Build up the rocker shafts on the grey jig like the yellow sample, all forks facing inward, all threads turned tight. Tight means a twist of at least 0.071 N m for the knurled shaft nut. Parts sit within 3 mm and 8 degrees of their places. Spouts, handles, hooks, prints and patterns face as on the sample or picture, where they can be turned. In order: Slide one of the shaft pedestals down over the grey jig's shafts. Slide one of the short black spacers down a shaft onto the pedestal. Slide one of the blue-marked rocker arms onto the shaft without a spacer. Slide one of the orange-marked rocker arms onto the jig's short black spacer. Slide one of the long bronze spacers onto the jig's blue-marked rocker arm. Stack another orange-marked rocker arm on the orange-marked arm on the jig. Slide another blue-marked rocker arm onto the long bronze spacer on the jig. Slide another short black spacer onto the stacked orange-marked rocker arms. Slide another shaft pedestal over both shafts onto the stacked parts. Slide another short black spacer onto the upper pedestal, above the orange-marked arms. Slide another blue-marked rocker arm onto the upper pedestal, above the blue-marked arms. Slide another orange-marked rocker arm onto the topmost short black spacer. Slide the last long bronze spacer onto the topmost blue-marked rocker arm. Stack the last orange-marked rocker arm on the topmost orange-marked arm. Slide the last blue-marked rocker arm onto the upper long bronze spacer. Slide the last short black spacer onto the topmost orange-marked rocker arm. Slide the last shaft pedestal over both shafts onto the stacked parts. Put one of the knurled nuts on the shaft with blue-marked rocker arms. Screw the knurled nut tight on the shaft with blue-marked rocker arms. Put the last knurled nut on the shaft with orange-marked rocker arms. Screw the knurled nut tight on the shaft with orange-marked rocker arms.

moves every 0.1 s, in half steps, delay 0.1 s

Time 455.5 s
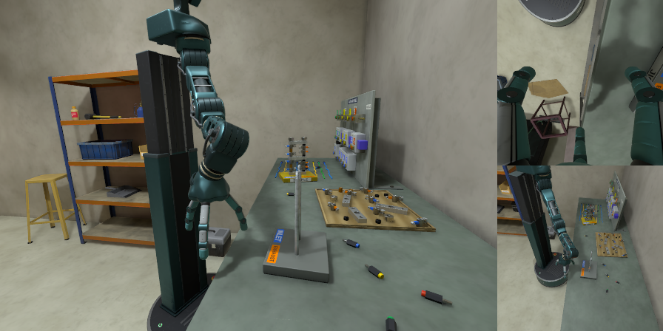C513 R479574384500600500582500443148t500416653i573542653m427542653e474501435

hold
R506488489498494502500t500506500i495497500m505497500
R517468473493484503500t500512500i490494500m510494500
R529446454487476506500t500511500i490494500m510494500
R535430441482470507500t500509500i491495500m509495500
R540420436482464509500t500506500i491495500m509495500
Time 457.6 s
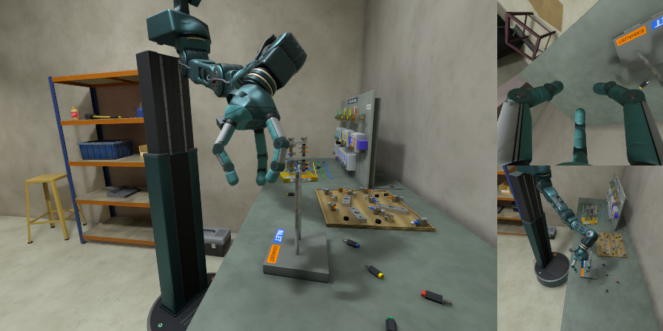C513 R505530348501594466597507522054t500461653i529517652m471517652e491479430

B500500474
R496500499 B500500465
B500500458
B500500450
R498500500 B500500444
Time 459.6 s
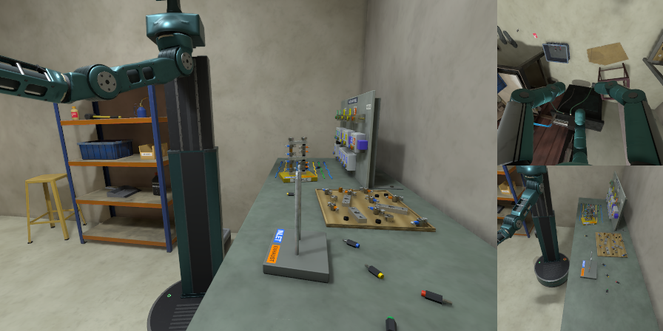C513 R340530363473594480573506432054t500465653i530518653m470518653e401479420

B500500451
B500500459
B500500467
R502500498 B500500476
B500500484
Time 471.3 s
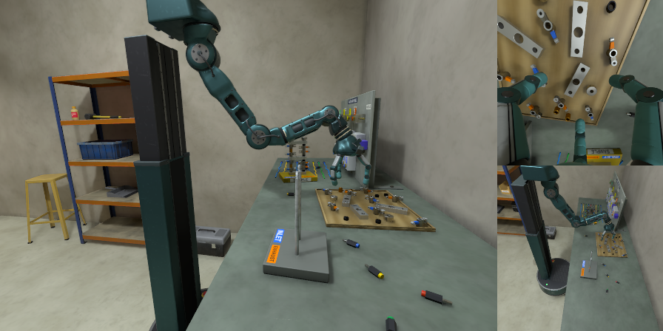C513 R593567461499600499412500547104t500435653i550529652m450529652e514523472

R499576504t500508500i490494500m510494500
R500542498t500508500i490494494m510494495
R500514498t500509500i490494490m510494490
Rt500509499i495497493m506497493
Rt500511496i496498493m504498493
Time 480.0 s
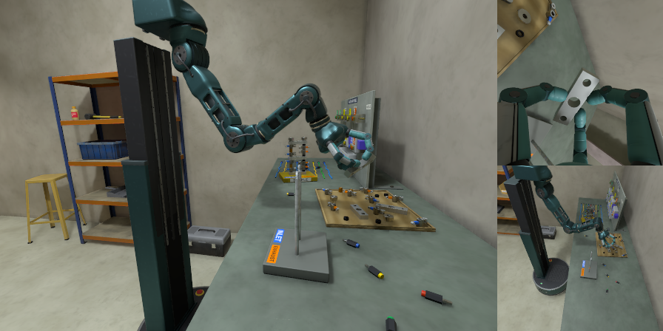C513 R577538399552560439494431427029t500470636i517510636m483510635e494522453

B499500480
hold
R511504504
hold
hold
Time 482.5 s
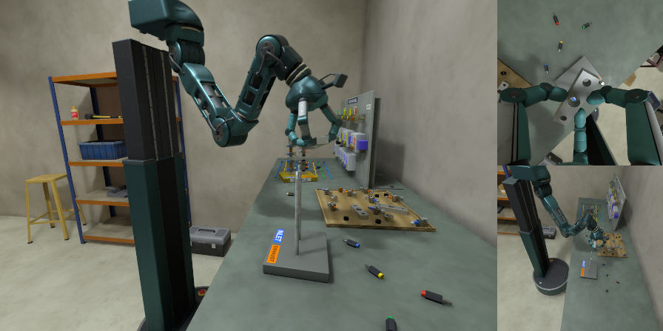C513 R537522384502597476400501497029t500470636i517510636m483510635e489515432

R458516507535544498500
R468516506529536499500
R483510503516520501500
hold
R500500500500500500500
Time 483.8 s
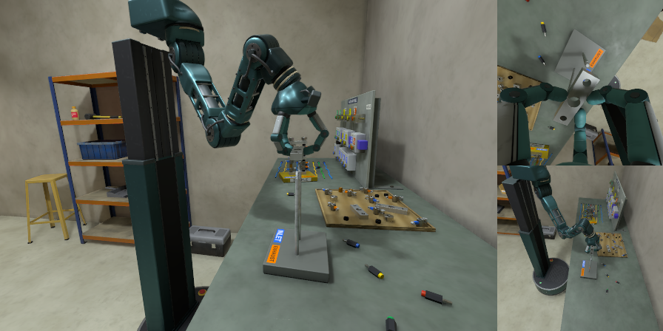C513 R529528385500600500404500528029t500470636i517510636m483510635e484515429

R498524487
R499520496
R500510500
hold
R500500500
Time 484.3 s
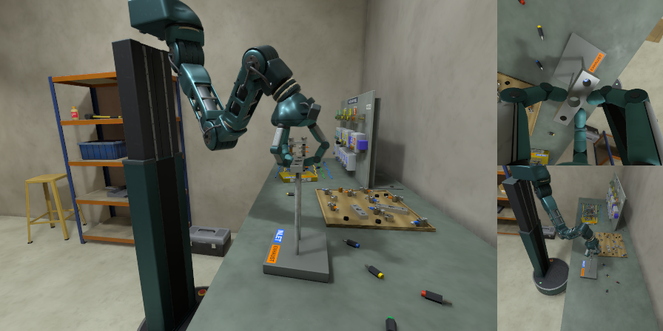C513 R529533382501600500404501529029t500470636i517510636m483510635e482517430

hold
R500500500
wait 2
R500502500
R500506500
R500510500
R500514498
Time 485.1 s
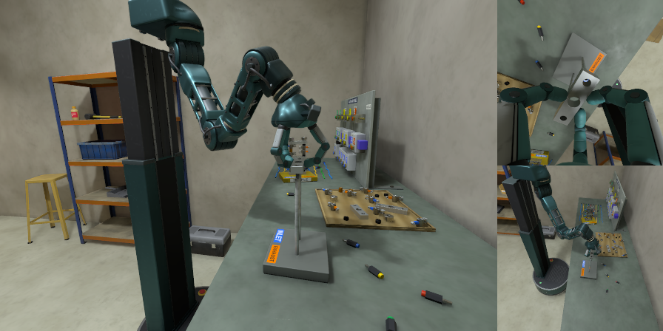C513 R529534382501600499404501529029t500470636i517510636m483510635e482517430

R500516500
R500516500
R500514500
R500510500
hold
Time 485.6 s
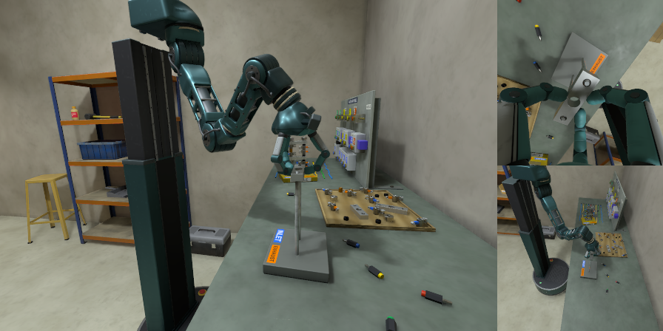C513 R529538382501600499404501529029t500470636i517510636m483510635e481519432

hold
R500500502
hold
hold
hold
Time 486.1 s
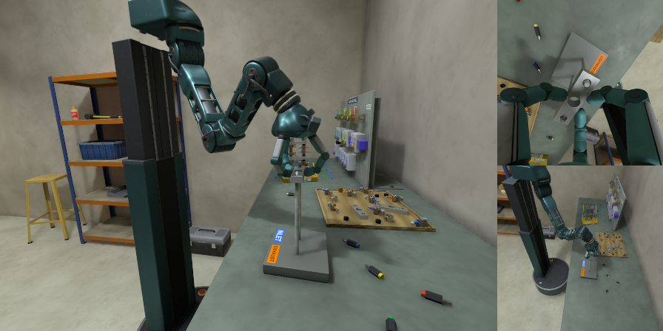C513 R529539382501600499404501529029t500470636i517510636m483510635e481519432

hold
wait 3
R500512502499500496500
R500528502496500487500
R500540502494500477500
R498544502491498470500
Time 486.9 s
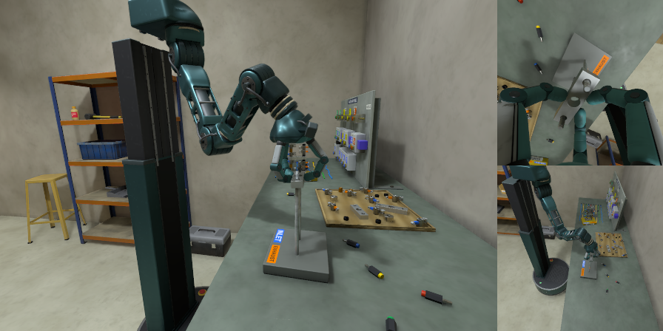C513 R529543382507600498405508529029t500470636i516509636m483510635e479521434

R498548502490498466500
R498550502490500468500
R500552502492502476500
R500556502i499499499
R500558502499500496500
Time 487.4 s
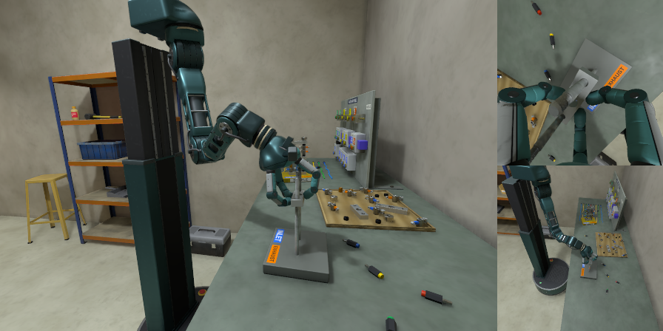C513 R529556382533594490410534528029t500468637i516509635m484509635e467531447

R500560500
R500560502
R500558502
R500552502
R500548502
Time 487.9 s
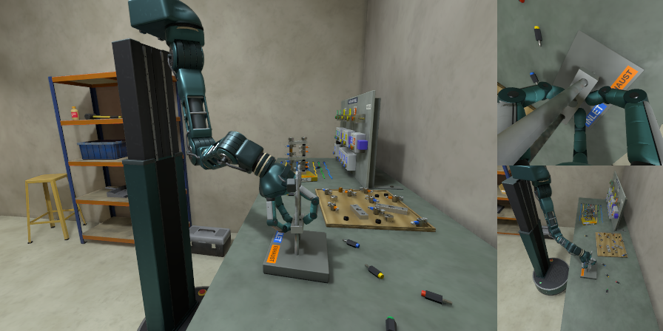C513 R529572382534594490410535527029t500468637i515509635m484509635e464532450

R500540502
R500530502
R500520502
R500512502
hold
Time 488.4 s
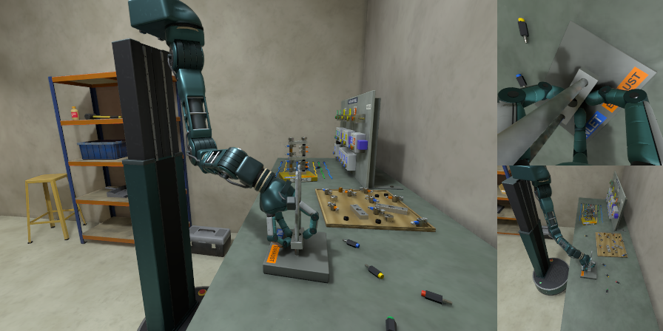C513 R529581382533594490410535527029t500468637i515509635m484509635e464533451

R500502500
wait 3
Rt500504498i503501500m499501500
R500498500t500502499i508504501m493504501
R500496502t500501500i511506502m490506502
R500494502m491505502
R500490502t500501499
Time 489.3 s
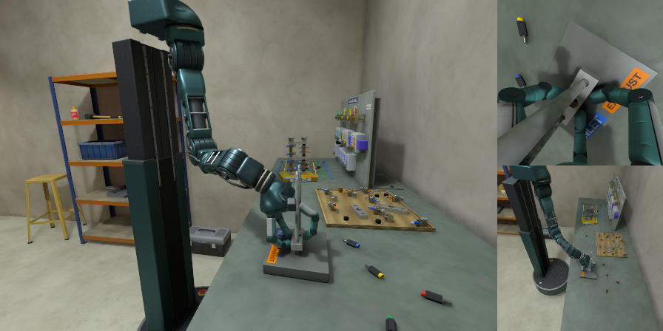C513 R529581382533594490410535527038t500468637i521512636m478512636e464533451

R500474500
R500454500
R500428500
R500406500
R500394498501500504500
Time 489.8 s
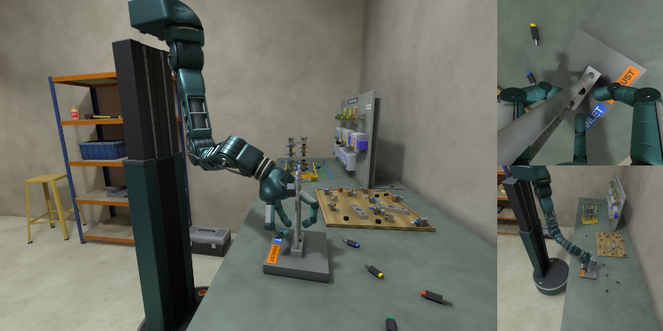C513 R529571382534594490410535527045t500469636i526515637m473515637e464532451

R502392498506500513500
R504398499512498535500
R504404499515498552500
R504398499510500543500
R508396499502496525500
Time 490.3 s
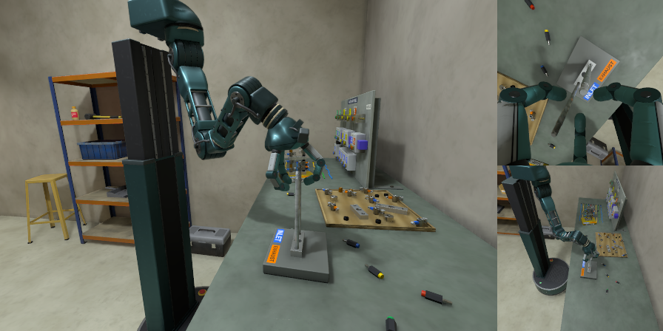C513 R529543382512599496405512528045t500469636i526515637m473515637e476523436

R522416500483478513500
R537444499468458508500
R549464499460450507500
R555472498458448507500
R559480499458446507500
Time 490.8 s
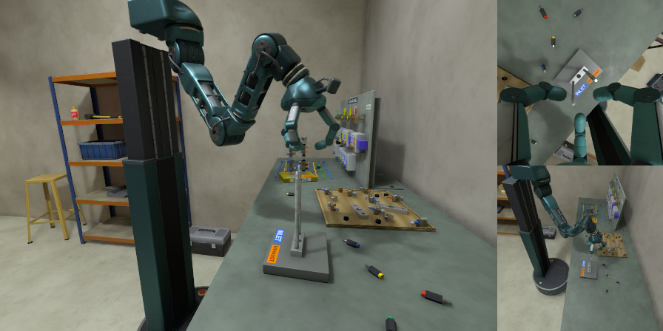C513 R536523381500598478400501503045t500469636i526515637m473515637e489514430

R558488503460446509500
R558498507462446509500
R559506511466444510500
R560518515469444515500
R560528517472442517500
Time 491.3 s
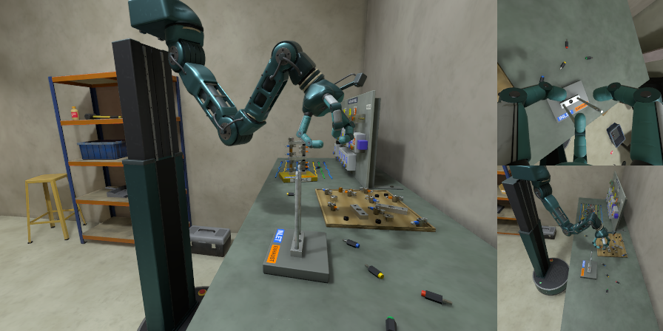C513 R552521381513584447412485455045t500469636i526515637m473515637e494515436

R558536519476442520500
R551544522478442522500
R538560527478440522500
R523572531480440523500
R510576532480440523500
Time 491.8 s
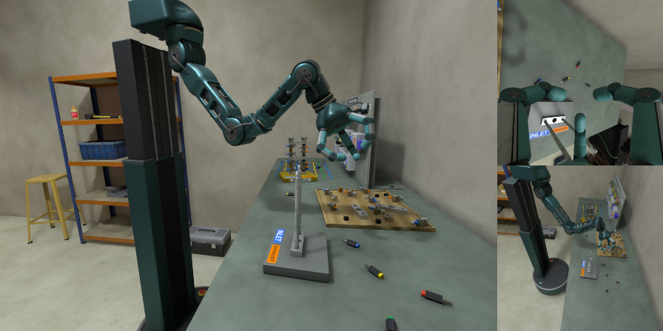C513 R567532387529574440452457423045t500469636i526515637m473515637e497516442

R504576531480440523500
R500572531479440525500
R501564529480440523500
R502556523478440520500
R502548521478440518500
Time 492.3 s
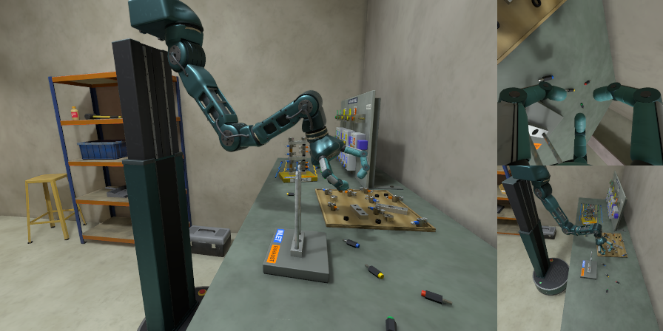C513 R569551395546571447509437423045t500469636i526515637m473515637e493521447

R503538519479440516500
R505530517477438516500
R507520516475438514500
R510512514474440511500
R510506514474440511500
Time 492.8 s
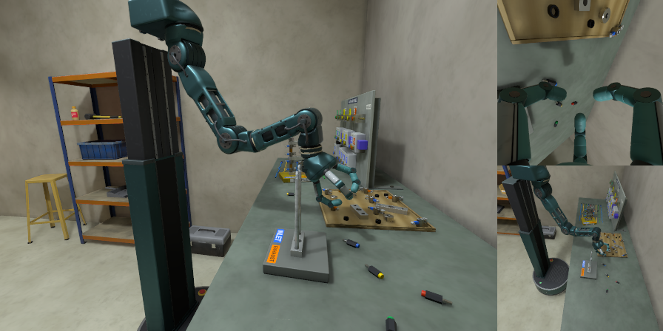C513 R571561401562569463555428458045t500469636i526515637m473515637e491523450

R510502514474440511500
R512502514472440511500
R514504515472440511500
R515506517472440511500
R515506517472440511500
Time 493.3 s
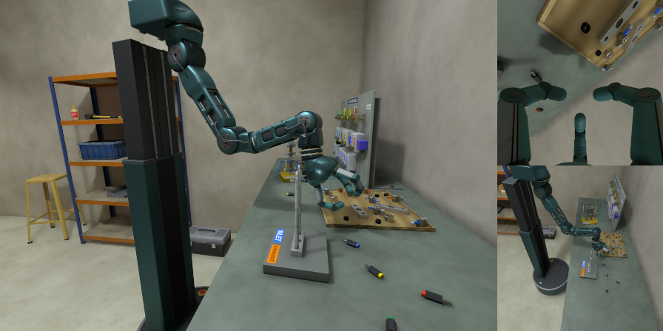C513 R574563405570569483571431514045t500469636i526515637m473515637e491524451

R515508517474440511500
R517508517474440509500
R517508519474438509500
R516508523475438512500
R516510525475440514500
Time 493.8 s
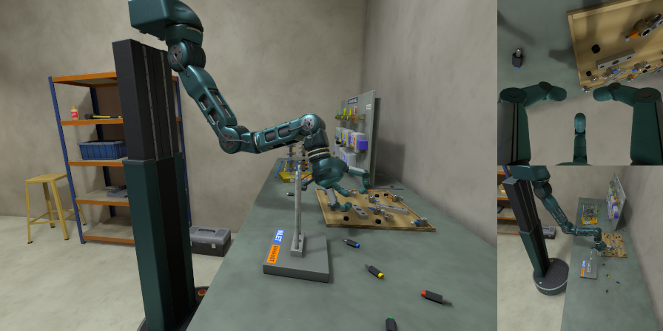C513 R578565410567574505553448567045t500469636i526515637m473515637e493523452

R513512527475440514500
R508510524475440514500
R506508521475440516500
R503506517474442518500
R501506514474442520500
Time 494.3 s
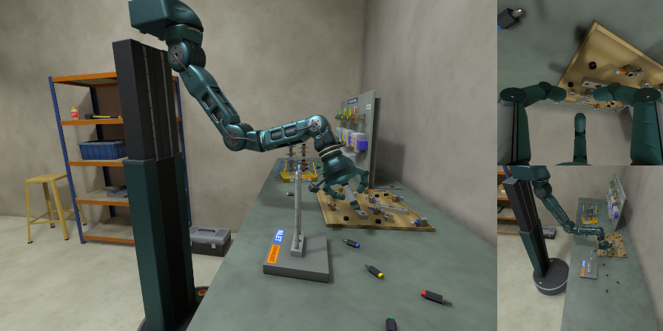C513 R581568418546587520505475597045t500469636i526515637m473515637e497520453

R501506516474442522500
R501506516472444521500
R501506514471444523500
R499508514473444526500
R499512514473444526500
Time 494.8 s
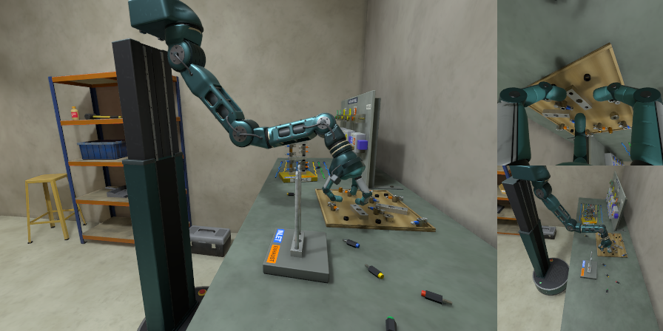C513 R580570421519597514461494592045t500469636i526515637m473515637e502518455

R497520514474448522500
R499540508483468513500
R497558504495488507500
R500542500500496502500
hold
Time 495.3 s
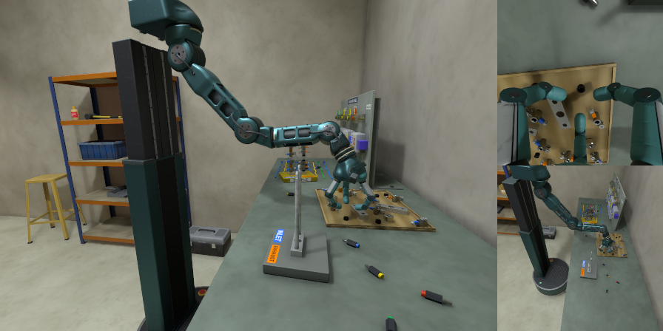C513 R580579424500600500431500572045t500469636i526515637m473515637e505516457

hold
R498500502
hold
hold
hold
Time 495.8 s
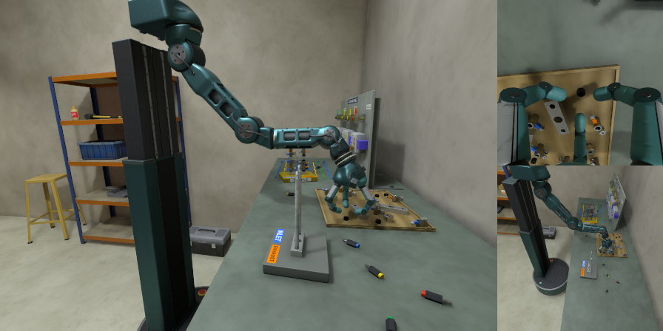C513 R579581424500600500431500572045t500469636i526515637m473515637e505516457

hold
hold
R500500498
hold
R500500498
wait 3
R498506502t500504500i495497500m504497500
R496514501t500510500
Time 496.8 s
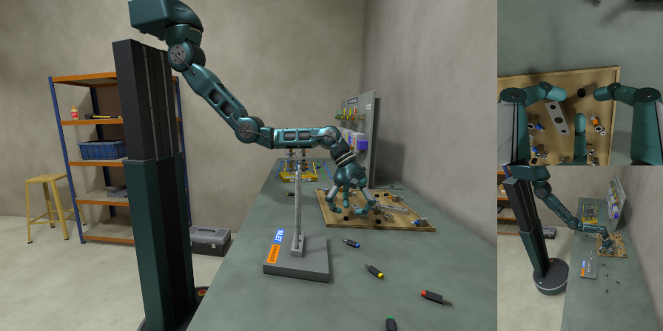C513 R580581423500600500431500572045t500469636i526515637m473515637e505515457

R498522502498502500500t500506500m505497500
R498526500t500504500i496497500m505497500
R500524500t500502500
R500518500t500502498i493496496m506497496
R500508500t500499500i499499500m501499500
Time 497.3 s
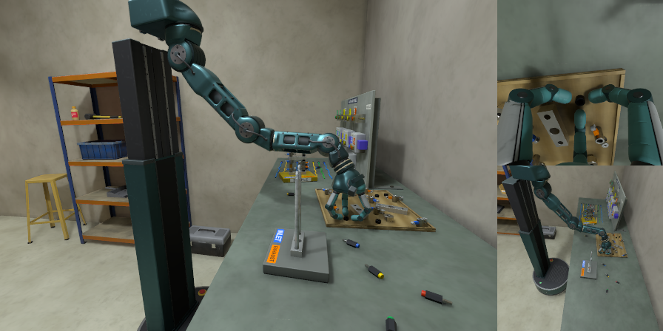C513 R579587423500600500431500573029t500477636i519511637m480511637e506515457

Rt500502499i495497498m505497498
Rt500507496i491495494m510494494
Rt500501501i502501501m499501501
Rt500500502i501500503m499501503
Rt500502503i500500504m495503504
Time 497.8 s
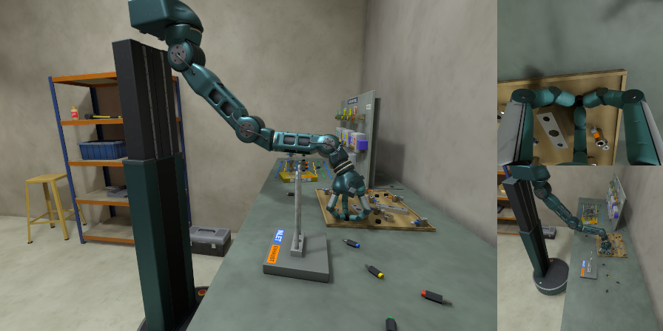C513 R579588423500600500431500573017t500481635i514508634m486508634e506515457

Rt500504501
Rt500505500i496498500
Rt500505500i496497500
Rt500502500
Rt500501499i498499498m503498499
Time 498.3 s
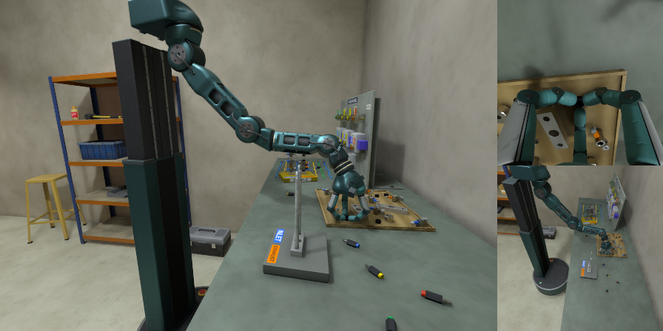C513 R579587423500600500431500573015t500486637i511507637m483510636e506515457

Ri498499497
Rt500502498i497498497m504498498
Ri498499499m502499499
hold
hold
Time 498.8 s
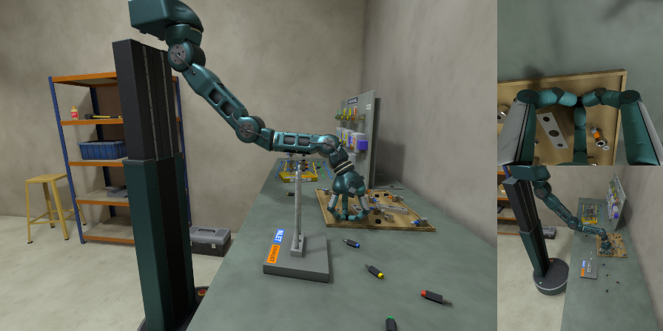C513 R579588423500600500431500573012t500485636i511506636m486508635e506515457

hold
hold
R500498500
R500488500
R500472500
R497434493
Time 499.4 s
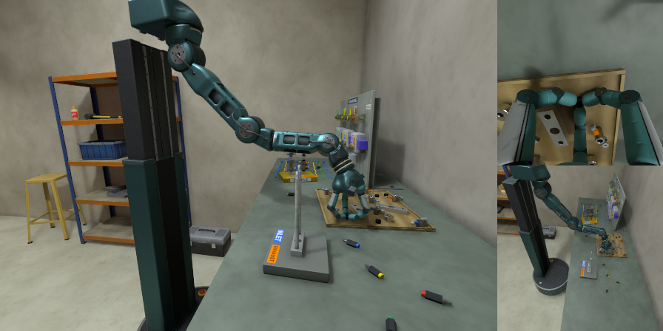C513 R579586423500600500431500573012t500485636i511506636m486508635e506515457

R493400482498504498500
R484388467497508495500
R474394453497512493500
R468400439497516493500
R465406435495518493500
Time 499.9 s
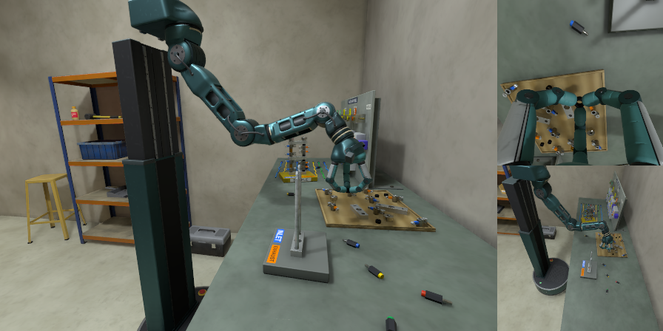C513 R575559415505600497437505577012t500485636i511506636m486508635e502518456

R460408432495518495500
R454412431497518495500
R448416431498518498500
R439422432500520500500
R429432434502522502500
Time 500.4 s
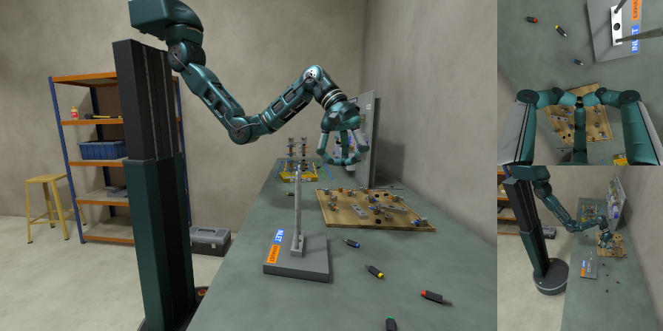C513 R563535396509599493451511587012t500485636i511506636m486508635e501515446

R419444434503522505500
R408464436507524507500
R403484440510524510500
R414502450511520508500
R434510463507516505500
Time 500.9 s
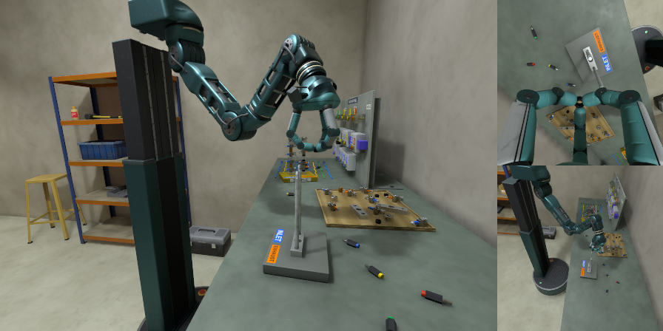C513 R539525379503600498471503596012t500485636i511506636m486508635e497511434

R463508481503510505500
hold
hold
hold
R500500500
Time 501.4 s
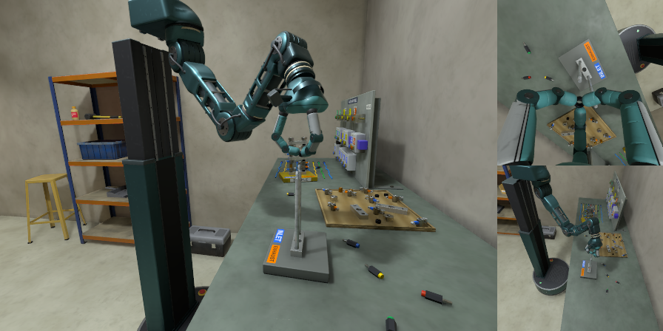C513 R532526376500600500477500597012t500485636i511506636m486508635e493511430

hold
hold
hold
hold
R497506495
R490514490
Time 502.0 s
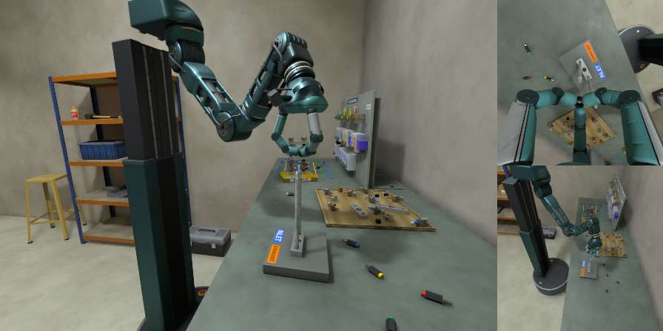C513 R532526376500600500477500597012t500485636i511506636m486508635e493511430

R484522487
R484526487
R490526490
R495522495
hold
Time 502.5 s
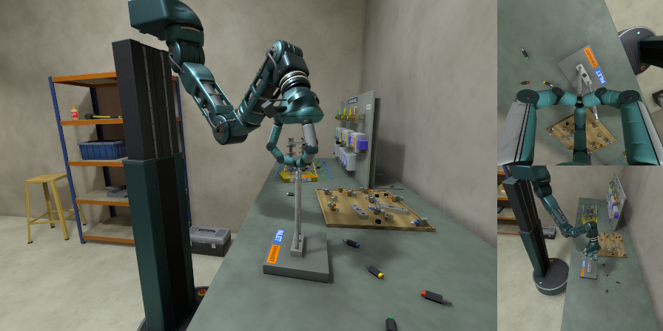C513 R529532373500600500477500597012t500485636i511506636m486508635e490513430

hold
R500500500
R500500500
hold
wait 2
R500502500498500502500
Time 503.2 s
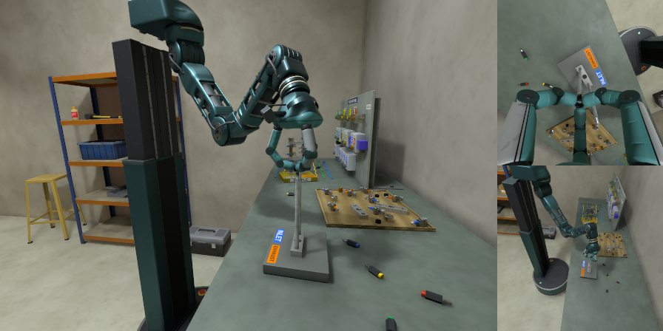C513 R528534373500600500477500597012t500485636i511506636m486508635e489514431

R500506500
R500510502
R500514502
R500518500
R500518500
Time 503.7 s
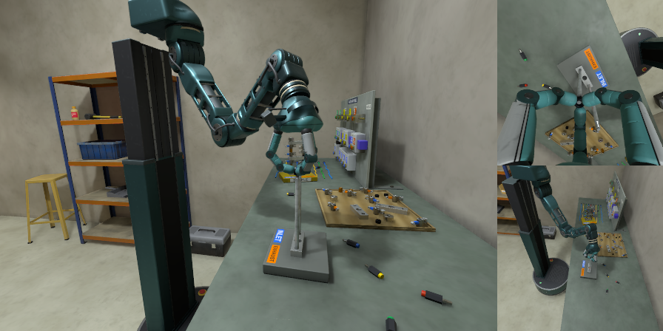C513 R528536373499600499477501597012t500485636i511506636m486508635e489515432

R500514500
R500510500
R500506500
Ri499498499m501498499
hold
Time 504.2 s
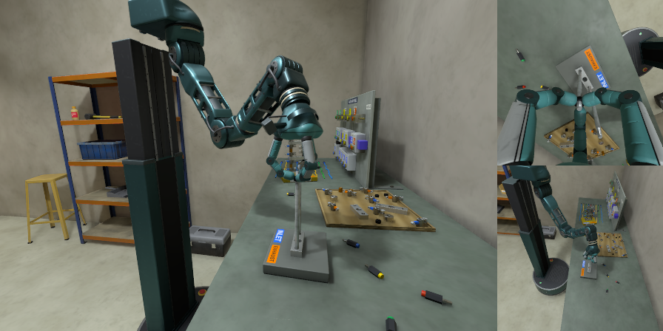C513 R528539373499600499477501597012t500485636i511506636m486508635e488516433

hold
R500512500497500493500
R500524502497500485500
R498532502494500477500
R498530500491500470500
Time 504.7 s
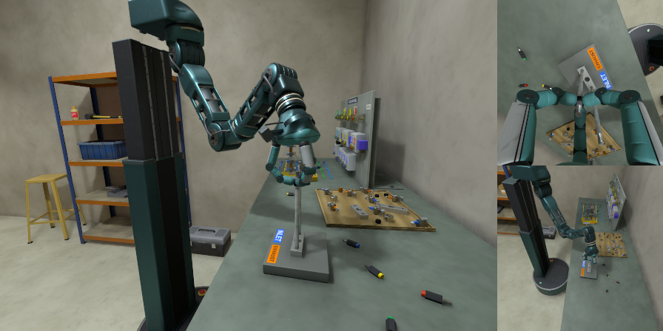C513 R529543373507600497477504597012t500485636i511506636m487508635e485519435

R496528501490500466500t500502499i498498499m500499500
R498526502488500465500i499498499m500499500
R498528502490500466500i499498499m500499500
R498532502490500468500i499498499m500499499
R500540502493500474500i498498499m501499499
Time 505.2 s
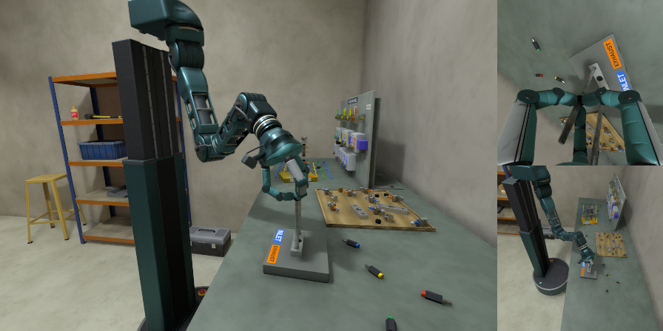C513 R529550373537592488481520596011t500486636i511506636m487508635e472529445

R500548502495500481500i498498499m501499499
R500554500
R502556500498500498500i498498499m500500501
R502556500i499498499
R502556500i499498499
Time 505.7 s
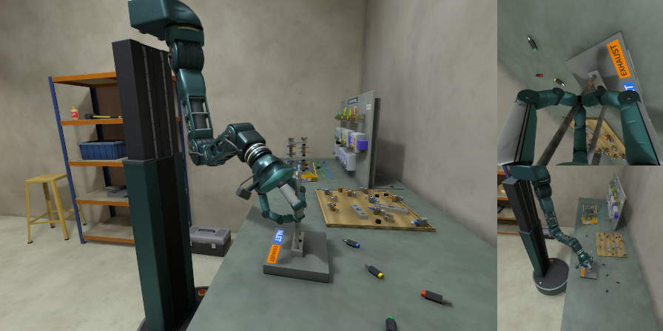C513 R529563373548587485483526595010t500486636i510506636m487507635e465533453

R502552500i499498499
R502546500i499498499m501499499
R502538500i499498499
R502528500i499498500
R502518500i499498500
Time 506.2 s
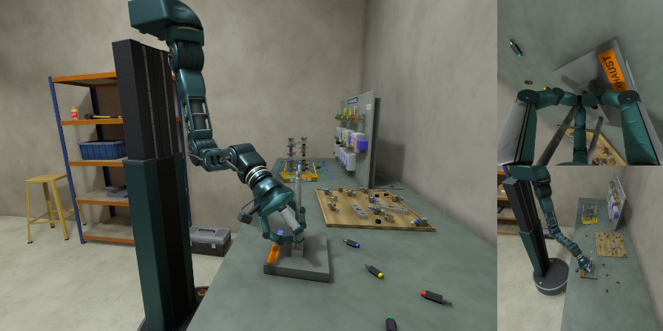C513 R529576373548587485483526595010t500486636i510506636m487507635e464533454

R502514500i499498500
Ri499498500
Ri498499498
hold
hold
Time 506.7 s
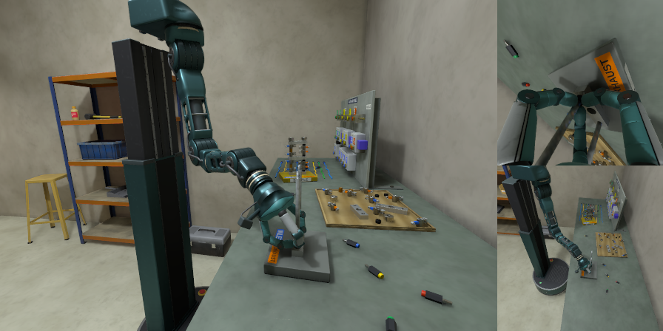C513 R529578373548587485483526595010t500487636i510506636m488507634e464533454

R500500500i499499500
R500498500t500500501i500500501
R500496500t500499500i501501501m499501500
R500496500t500498500i502501501m498501500
R500494500t500497499i503502500m497502500
R500488500t500497500i503502500m497502500
